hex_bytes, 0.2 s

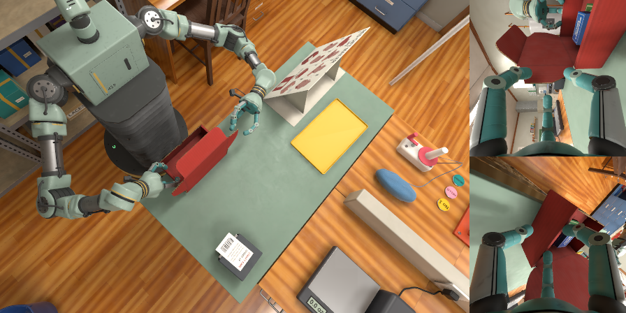R -157 989 216, 41 80 44, 54 -60 59, 55, tips 0 -36 147, 31 18 147, -31 18 147. L 101 916 402, -49 6 -87, -41 86 30, 59, tips 0 38 147, 33 -19 147, -32 -19 147. Base. Camera 1919, 9 95 29, 100 -10 0

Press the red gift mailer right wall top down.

8008008008008008009E480080080080080080080080080081A80787380080080094E800800800800800800800800800800800800
